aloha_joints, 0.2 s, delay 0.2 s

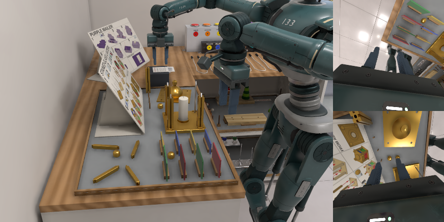R joints 106 47 -110 87 -78 83 -52, 517 -273 210, 0 0 -100, -100 0 0, 38. L joints 114 72 -98 116 -77 100 -125, 381 324 284, 0 0 -100, 18 -98 0, 47. Torso joints 487. Base. Camera 613 1070 665, -8 -88 -46, -100 9 -1
[1.983, 1.250, -1.709, 2.020, -1.346, 1.743, -2.178, 0.43, 1.857, 0.813, -1.912, 1.521, -1.366, 1.451, -0.909, 0.34, 0.487, 0.000, 0.000, 0.000]

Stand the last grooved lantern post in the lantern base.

[1.983, 1.251, -1.709, 2.019, -1.346, 1.743, -2.178, 0.43, 1.783, 0.817, -1.906, 1.166, -1.370, 1.463, -1.257, 0.34, 0.487, 0.000, 0.000, 0.000]
